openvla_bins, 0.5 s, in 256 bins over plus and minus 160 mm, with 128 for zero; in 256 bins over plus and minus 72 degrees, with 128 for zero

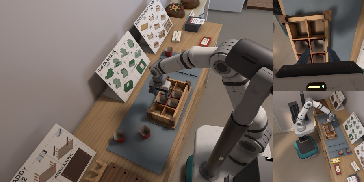R 146 25 1095, 17 61 78, -88 -26 39, 59. Base. Camera 1033, -15 -60 -79

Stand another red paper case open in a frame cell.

62 175 104 126 117 114 158 128 128 128
